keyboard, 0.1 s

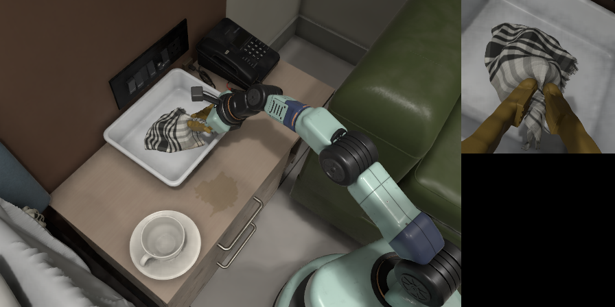R -54 738 513, -62 74 25, 37 0 93, 4. Camera 811, 3 86 50, 100 -4 0

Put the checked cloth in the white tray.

> f8 l1 x4
